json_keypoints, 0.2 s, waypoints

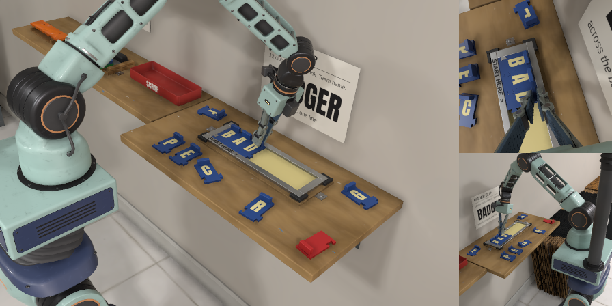R 571 -49 39, -1 32 -95, 100 3 0, 9. Base. Camera -285 -796 752, 58 59 -56, 73 -68 6
{"arm": {"points": [572.3, -87.4, 153.1, 556.9, -49.8, 39.3, 585.5, -49.1, 39.2]}, "base": [0.0, 0.0, 0.000]}

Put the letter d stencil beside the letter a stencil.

{"arm": {"points": [571.7, -86.9, 147.9, 549.1, -48.7, 34.3, 592.9, -47.6, 34.4]}}
